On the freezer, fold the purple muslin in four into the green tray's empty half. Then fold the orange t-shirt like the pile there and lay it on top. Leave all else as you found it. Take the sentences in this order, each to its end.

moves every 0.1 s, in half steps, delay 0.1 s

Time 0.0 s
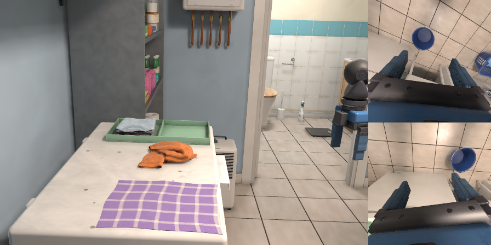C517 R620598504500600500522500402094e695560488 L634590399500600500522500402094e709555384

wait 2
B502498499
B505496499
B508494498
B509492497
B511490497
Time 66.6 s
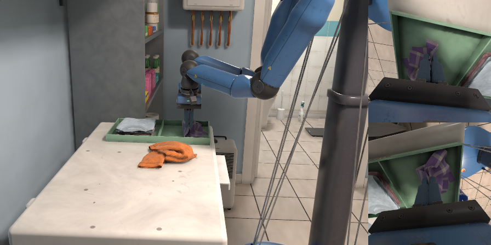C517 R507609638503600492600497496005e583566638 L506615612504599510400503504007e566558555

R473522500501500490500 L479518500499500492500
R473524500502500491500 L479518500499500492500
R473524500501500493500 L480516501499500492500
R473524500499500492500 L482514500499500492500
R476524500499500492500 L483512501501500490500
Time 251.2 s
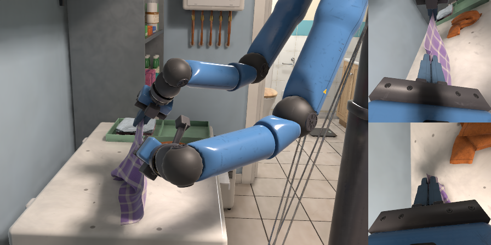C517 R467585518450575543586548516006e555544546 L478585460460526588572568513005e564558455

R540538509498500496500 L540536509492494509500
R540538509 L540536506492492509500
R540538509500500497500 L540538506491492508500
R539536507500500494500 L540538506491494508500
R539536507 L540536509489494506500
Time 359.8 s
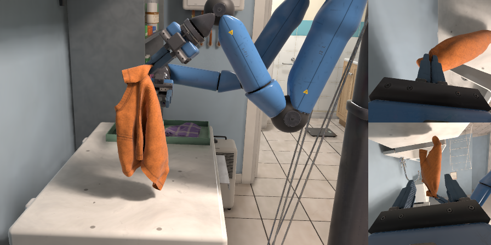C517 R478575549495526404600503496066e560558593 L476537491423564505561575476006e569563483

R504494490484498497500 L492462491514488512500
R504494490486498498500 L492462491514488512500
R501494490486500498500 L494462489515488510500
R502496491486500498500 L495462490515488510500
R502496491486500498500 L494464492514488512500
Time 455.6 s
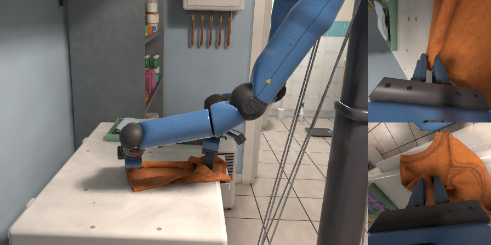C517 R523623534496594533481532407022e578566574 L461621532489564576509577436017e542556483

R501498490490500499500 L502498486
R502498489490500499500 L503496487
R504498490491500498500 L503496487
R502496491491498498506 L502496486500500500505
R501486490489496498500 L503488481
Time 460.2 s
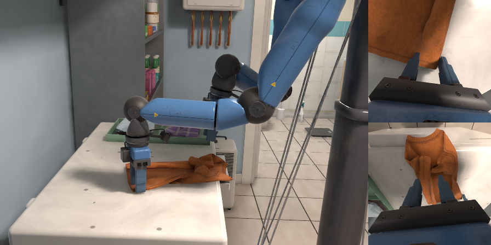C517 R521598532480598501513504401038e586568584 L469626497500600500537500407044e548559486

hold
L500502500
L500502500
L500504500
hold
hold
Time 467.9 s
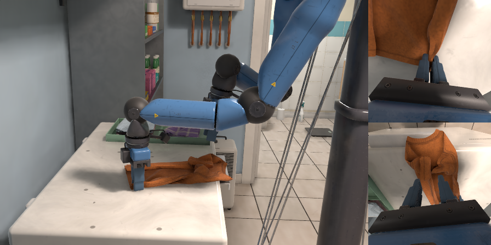C517 R522598532480598501513504401038e587568584 L469626497500600500537500407006e548559486

hold
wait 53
L500496500
L500492500500502500500
L497488500500504500495
L496486502
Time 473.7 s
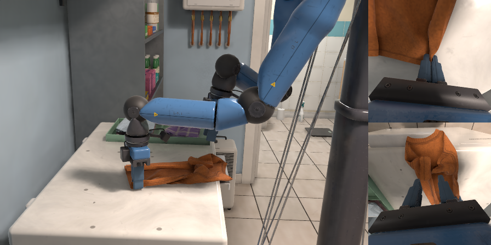C517 R521598532480598501513504401038e587568584 L469625497500600500536500407005e548559486

L495484503500502500500
L495484503498504499500
L489484506498506499500
L482484511500510500500
L480484514500512500500
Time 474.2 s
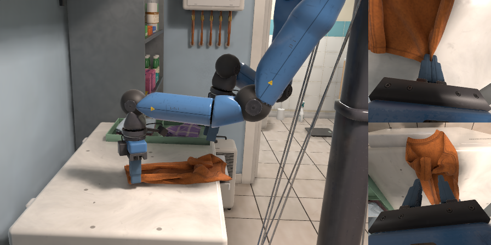C517 R522598532480598501513504401038e587568584 L466620498500600500531500405004e544557487

L480486514500512500500
L480484514500512500500
L481484513500512500500
L482490511500510500500
L484496510500508500500
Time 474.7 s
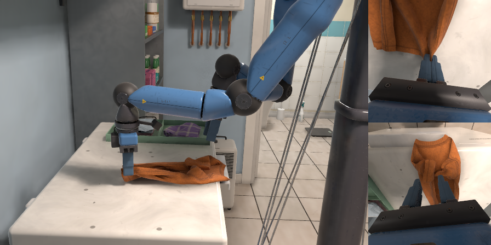C517 R521598532480598501513504401038e587568584 L460617502500600499521499402004e539554489

L484498510502508501500
L482496508502508501500
L485496508500508500500
L484496510500506500500
L484498510500506500500
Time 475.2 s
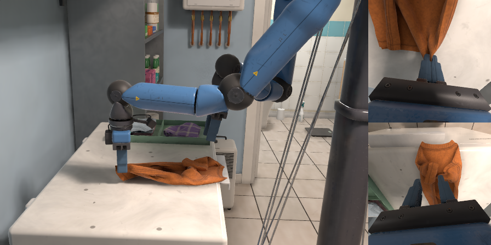C517 R521598532480598501513504401038e587568584 L456616505500600500514500401004e534551490

L485498508500506500500
L490498505500504500500
hold
hold
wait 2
L500504506493502499500
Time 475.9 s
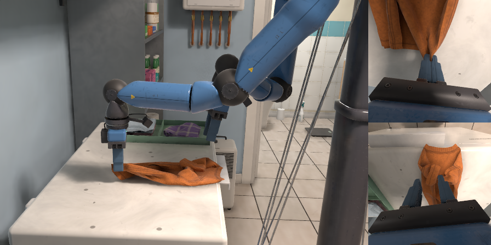C517 R521598532480598501513504401038e587568584 L454616506500600500511500401004e532549491

L499506510484502500500
L497506513480500499500
L498508514481500497500
L499510510483500498500
L502512507482502500500
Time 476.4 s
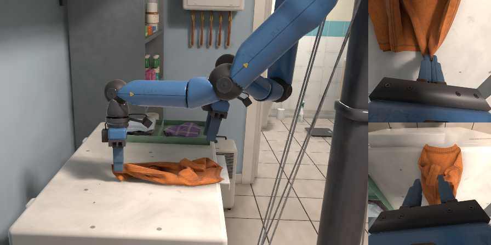C517 R521598532480598501513504401038e587568584 L453618509502599485510485402004e528544497

L500514506482502500500
L500514506483500498500
L500514506481498497500
L502510507483500498500
L502504504490500499500
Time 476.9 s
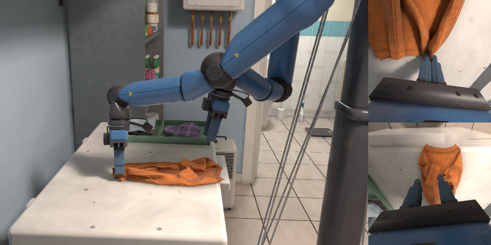C517 R521598532480598501513504401038e587568584 L453622510503595468510468406004e521535504

L502502501
hold
hold
hold
hold
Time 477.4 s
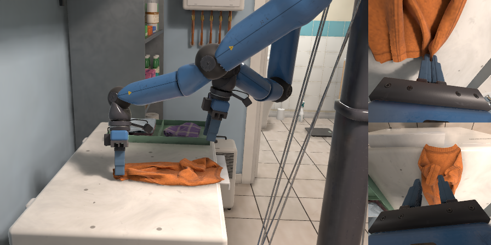C517 R521598532480598501513504401038e587568584 L454622511503594466510466407004e520534505

hold
hold
L501492496507500501500
L504482493514500502500
L508478491517502502500
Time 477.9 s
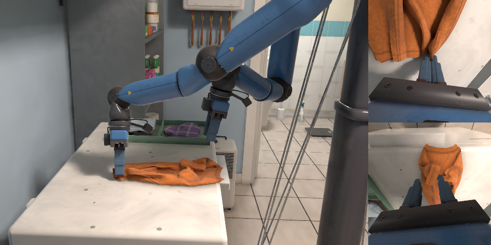C517 R521598532480598501513504401038e587568584 L454621510503595470510469405004e524540502

L508478491518502500500
L505480491518500500500
L505478491517500502500
L508476491514500502500
L511474491514498502500
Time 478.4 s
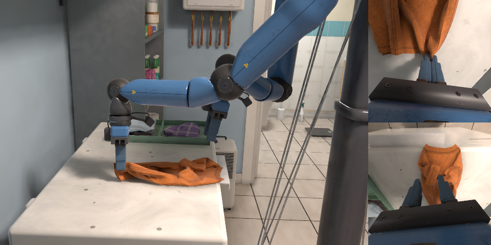C517 R521598532480598501513504401038e587568584 L455615508501599486510486401004e532548495

L511472491513496501500
L509472489513496501500
L509472489511496502500
L509472489510498501500
L509478489508498494500
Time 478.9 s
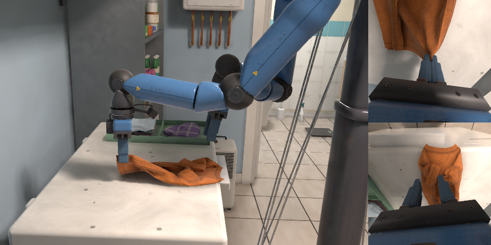C517 R521598532480598501513504401038e587568584 L458607505500600498513498401004e537552490

L506482490505496488500
L506484490503496484500
L508486488503498484500
L508486488503498484500
L509486489502496486500
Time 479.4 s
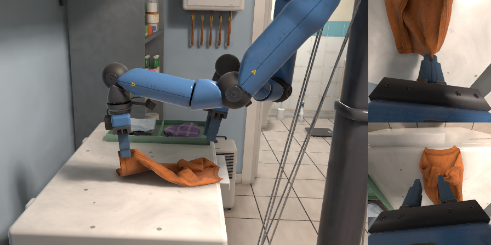C517 R521598532480598501513504401038e587568584 L460603502512599502515500401004e531549488

L505488494
L503496497500500497500
hold
hold
hold
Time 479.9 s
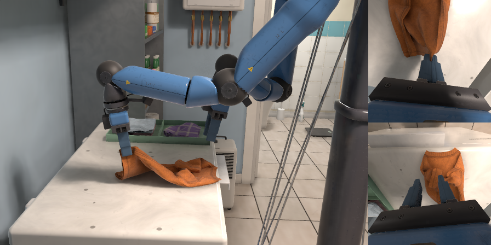C517 R521598532480598501513504401038e587568584 L461601501517598503516500401004e530548488

hold
R486500498500486503462 L498500499503500503500
R469502497503472505500 L498500496505500504500
R463502497505468504500 L498502496505498504500
R462502498505468504500 L498502496505498504500
R463502497503468505500 L498502496506500505500
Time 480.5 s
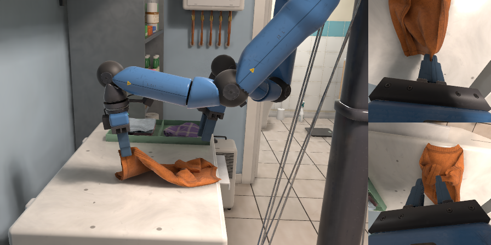C517 R515599531477597499532506405014e584567582 L461602500515599505517503402004e531549487

R463502497503468505500 L497502497506500505500
R464502498503468505500 L498502496505500504500
R464502498503468505500 L498500496503500505500
R464502495503468505500 L498500496503500505500
R463502497503468505500 L498502496505500504500
